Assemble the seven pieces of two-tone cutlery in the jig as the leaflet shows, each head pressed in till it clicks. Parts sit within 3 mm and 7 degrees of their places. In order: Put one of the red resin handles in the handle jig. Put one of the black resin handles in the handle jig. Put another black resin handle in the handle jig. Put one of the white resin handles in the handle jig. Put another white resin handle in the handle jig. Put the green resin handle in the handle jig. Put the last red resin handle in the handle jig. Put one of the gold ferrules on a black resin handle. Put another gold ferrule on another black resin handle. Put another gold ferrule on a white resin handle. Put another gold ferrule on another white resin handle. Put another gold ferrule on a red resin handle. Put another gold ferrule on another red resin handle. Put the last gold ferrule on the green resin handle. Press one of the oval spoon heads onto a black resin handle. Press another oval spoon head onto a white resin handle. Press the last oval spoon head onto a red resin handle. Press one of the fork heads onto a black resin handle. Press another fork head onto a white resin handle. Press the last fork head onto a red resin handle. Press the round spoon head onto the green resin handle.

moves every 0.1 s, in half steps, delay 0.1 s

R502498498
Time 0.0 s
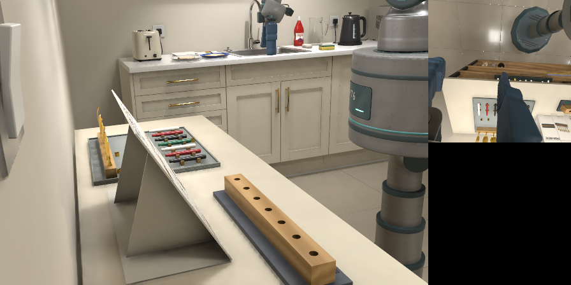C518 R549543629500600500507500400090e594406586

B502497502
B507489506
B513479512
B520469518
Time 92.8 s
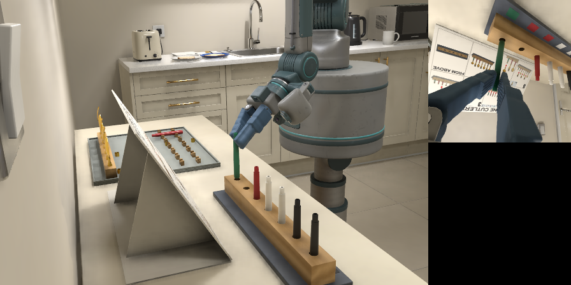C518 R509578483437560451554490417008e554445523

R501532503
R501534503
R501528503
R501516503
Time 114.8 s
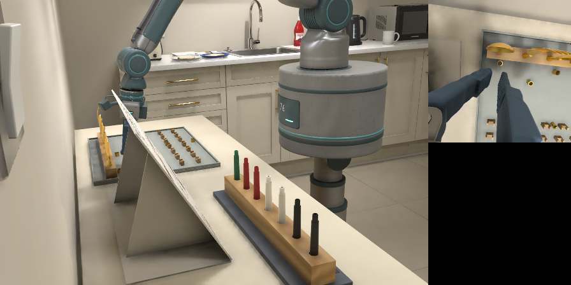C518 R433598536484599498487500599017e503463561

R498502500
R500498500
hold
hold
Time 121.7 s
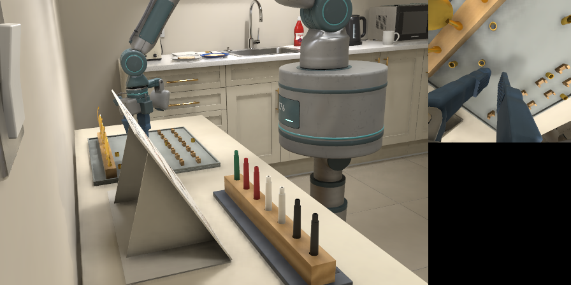C518 R442601566503600503566496575019e499463577

R516494527503534492500
R516494527502534494500
R515494529504534495500
R515494529504534493500
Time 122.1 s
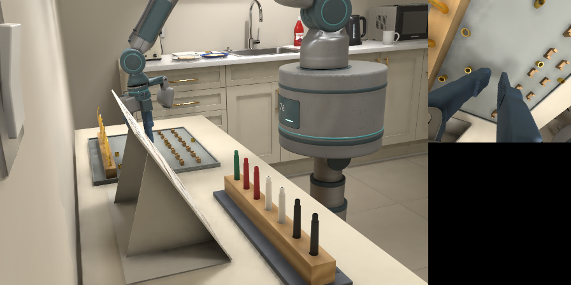C518 R444601572509600503583491555019e498463580

R514494529504532493500
R516494532503532493500
R519494534504534491500
R518494534505534491500
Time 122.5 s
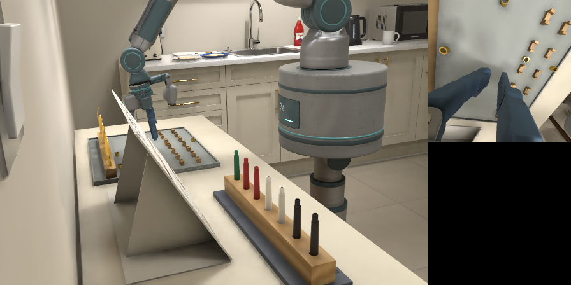C518 R447600578515599503593485532019e498462584

R517494536504532493500
R519494538503528494500
R521496543503520494500
R521498542502510496500
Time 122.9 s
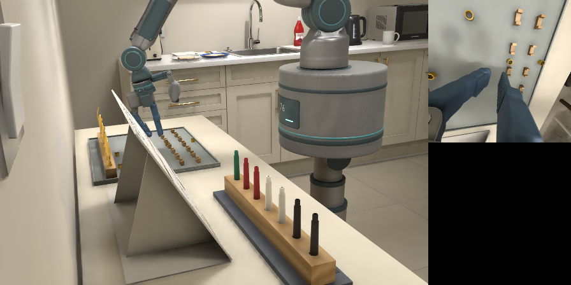C518 R451600586521598501597479508019e497462590

R518500539
R515504529
R509506518
R506504506
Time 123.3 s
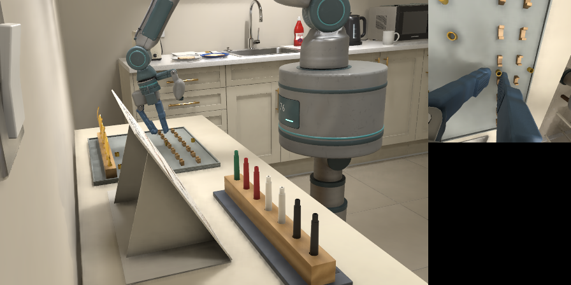C518 R454600595523597501597477503019e498461595

hold
hold
hold
hold
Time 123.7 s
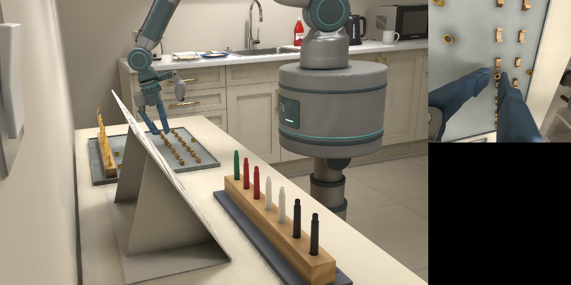C518 R455601596523597501597477504019e497462596

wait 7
R510508498
R518522497
R520534497
R518538499500500502500
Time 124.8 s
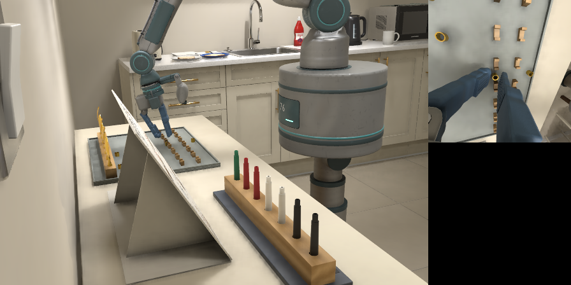C518 R457605595523597501597477504019e497463595

R512530498
R504518498
R502508498
hold
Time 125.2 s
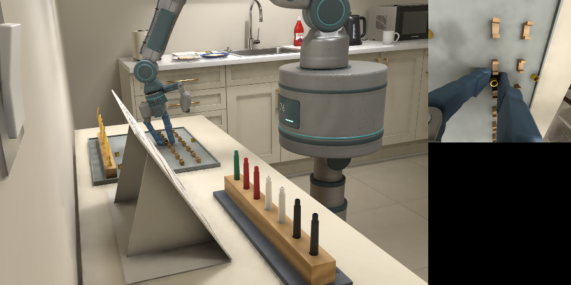C518 R459611595522597501597478504019e495467595

hold
R502498500500500500481
hold
hold
hold
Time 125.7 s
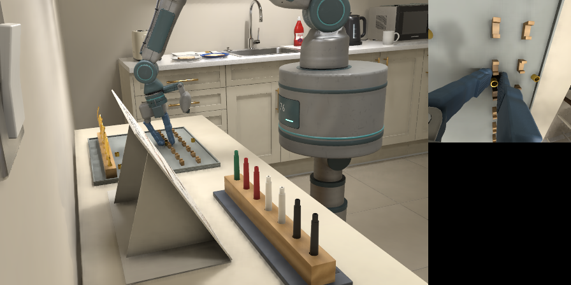C518 R458611595522598501597478504013e495467595

hold
hold
R506492498
R506482498
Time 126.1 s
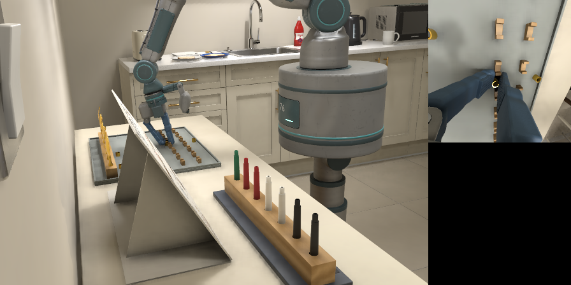C518 R458611595522598501597478504012e495467595

R506472500
R504470500
R500474498
hold
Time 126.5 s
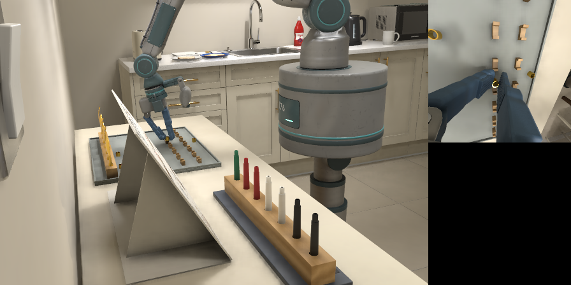C518 R459606595522598501597478504012e497463595

hold
R502498500
hold
R506490492
R511480478
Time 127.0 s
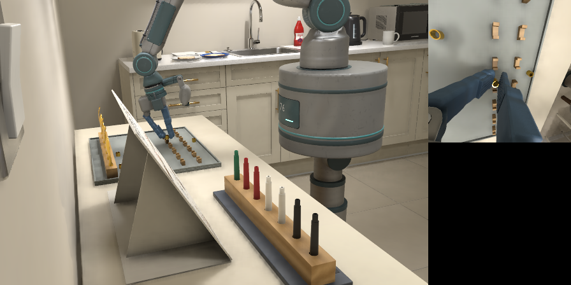C518 R458605595522597501597478504012e497463595

R517466461502502500500
R526450441502504500500
R532436427502506502500
R536432423502508504500
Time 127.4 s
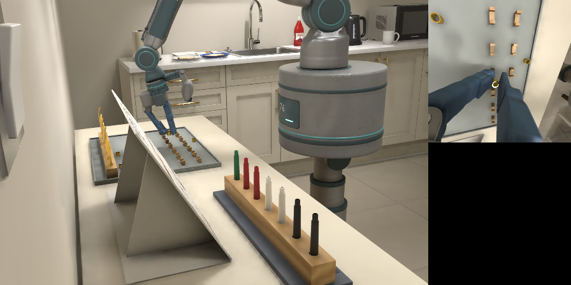C518 R462598587522598501598478502012e501456590

R535432420502512504500
R535432418502514504500
R537440413502516502500
R540452409502516502500
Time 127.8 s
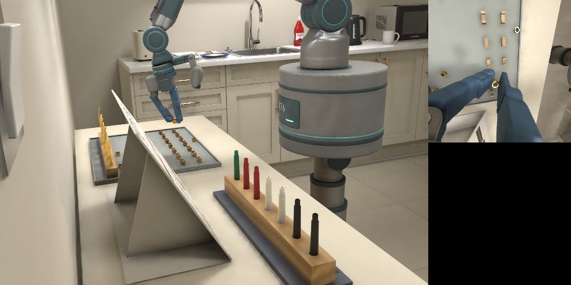C518 R470582567517598502598483492012e514440577

R541464404502518502500
R542474402500518502500
R542484400500520500500
R543492400502522500500
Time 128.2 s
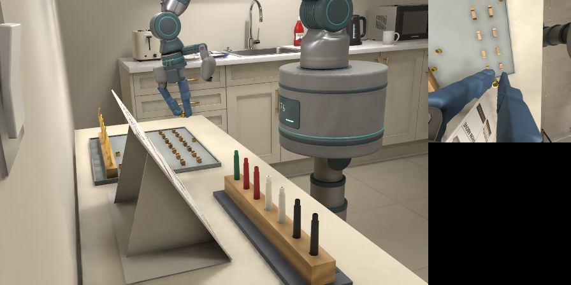C518 R478576549516599502597485480012e521436569

R544496399502522501500
R544496398501522502500
R544496397500524500500
R543498398498526501500
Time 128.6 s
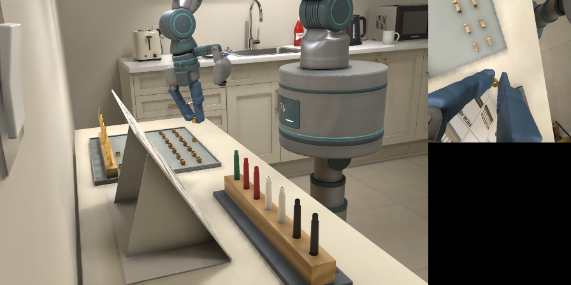C518 R487575526515599502592486464012e527436557

R541500399498528501500
R542500401498528501500
R542498400498528501500
R544498398497530502500
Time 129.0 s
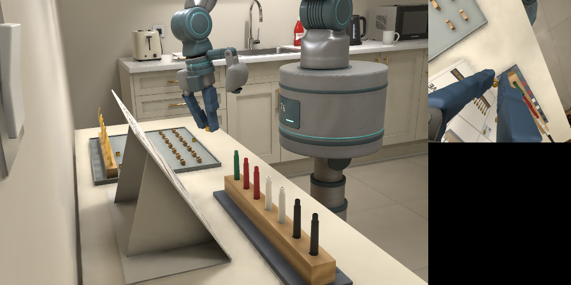C518 R496575504515599499583487446012e533438546

R542498398496530501500
R542498399494528499500
R540498399494528500500
R542500398493528499500
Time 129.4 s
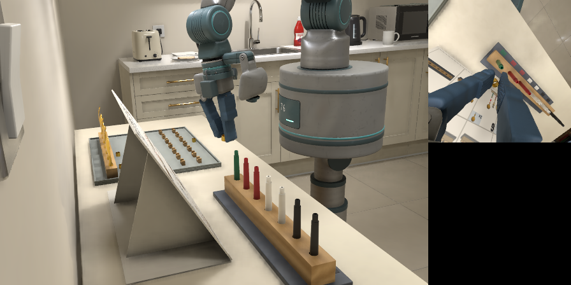C518 R506575481513599495569487429012e539442536

R544498397493528499500
R543498398491526498500
R542496397488524499500
R540498397489524498500
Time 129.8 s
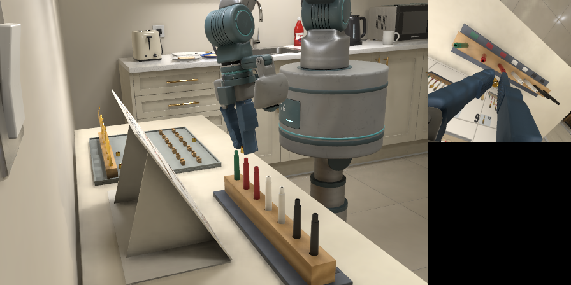C518 R515575458512599488553484417012e545448526

R542498397489522498500
R542498398488520498500
R542498398488518497500
R540498397486516496500
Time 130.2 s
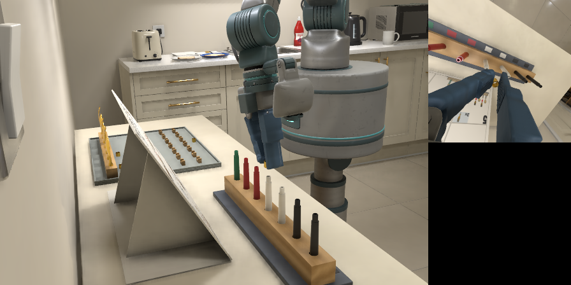C518 R525575435511597480538477411012e551455518

R538498403486512499500
R535498415487506500500
R528500429492504499500
R522502446
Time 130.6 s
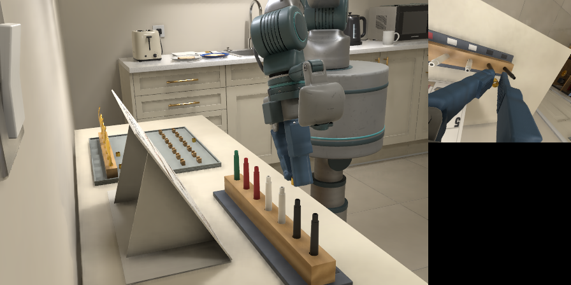C518 R533575414511595471530469410012e556465510

R514502463
R509502478
R506502489
R503500497
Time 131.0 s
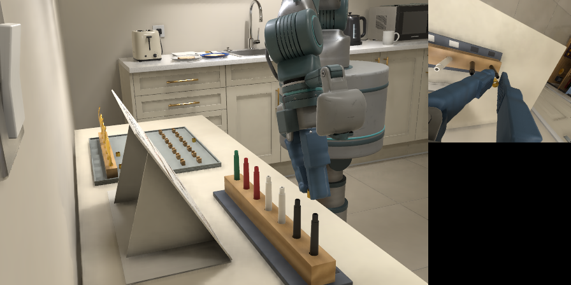C518 R537576404511595470529468410012e558472506

hold
hold
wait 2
R501496504
R500496506
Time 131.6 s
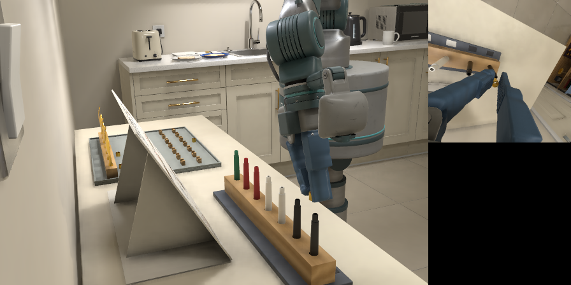C518 R537576404511595470529468410012e558473505

hold
R501496504
R501496504
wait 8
R504504493
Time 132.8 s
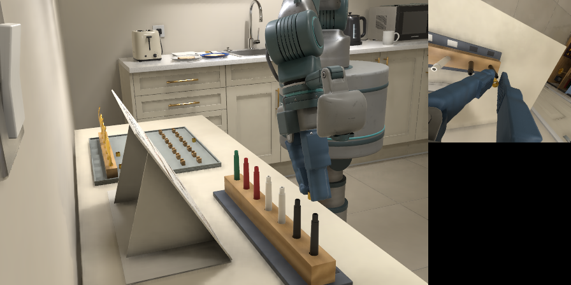C518 R537576404511595470529468410012e558473505

R505512485497500501500
R504520487
R504520495
R503516499498500499500
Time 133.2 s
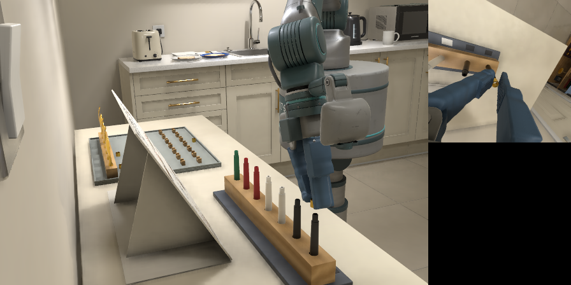C518 R537579402510595469529468410012e558477504

R502514501
R501514503
R501512503
R501506503
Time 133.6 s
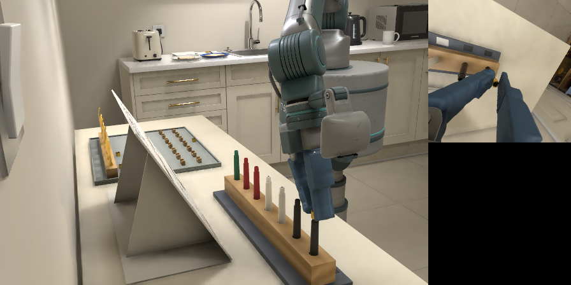C518 R538583401511594469529467410012e558480503

hold
R503498505
hold
hold
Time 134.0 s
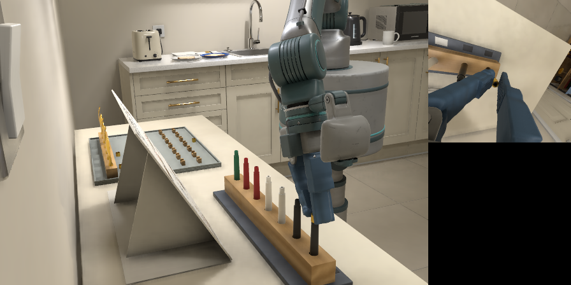C518 R538584401510594468529467410011e558481503

R501498503500500500515
R501498503500500500508
hold
hold
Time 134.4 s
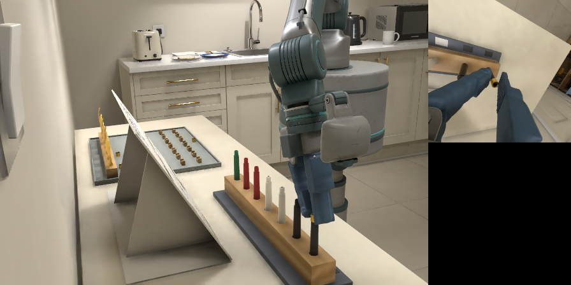C518 R538585401510594469529467410026e558481503

hold
hold
R501494503
R501482503
R501470503
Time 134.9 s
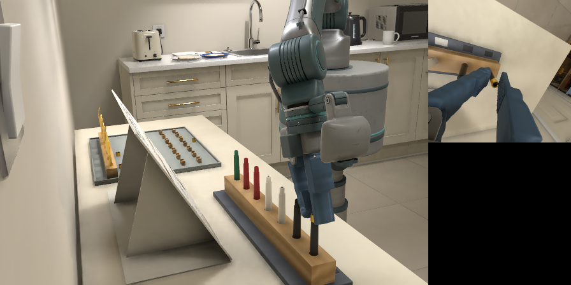C518 R538585401511594469529467410020e558481503

R496468518
R488474538
R475480565504500499500
R467486588511500497500
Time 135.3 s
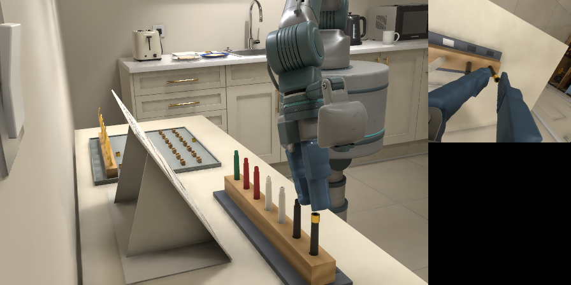C518 R536579404510594468529467410020e557474505

R463494602514500496500
R461498607514500496500
R461498607514498496500
R462496607513498498500
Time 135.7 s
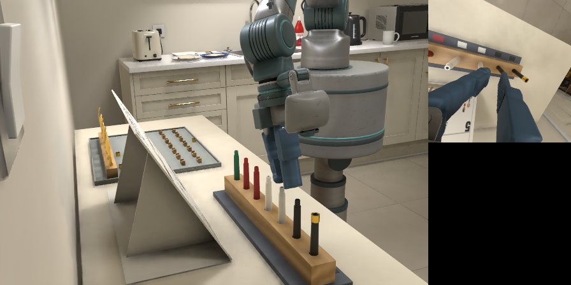C518 R528578425512596476528473408020e552462513

R461498609511496497500
R461498609509496497500
R460498607509496497500
R460496607509496497500
